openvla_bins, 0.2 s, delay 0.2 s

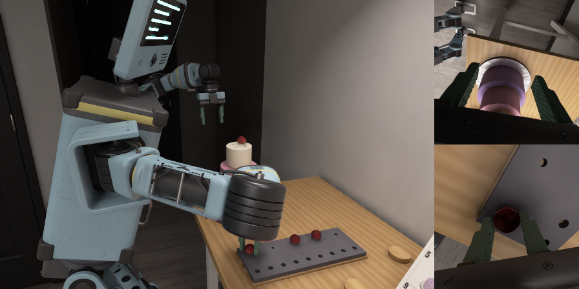R 95 304 878, 1 95 33, 88 15 -45, 34. L -21 -101 1281, 6 98 18, 96 -10 27, 70. Base. Camera 1478, -1 -95 -33

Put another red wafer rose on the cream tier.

128 128 128 128 128 128 69 128 128 128 128 128 128 162 128 128 128
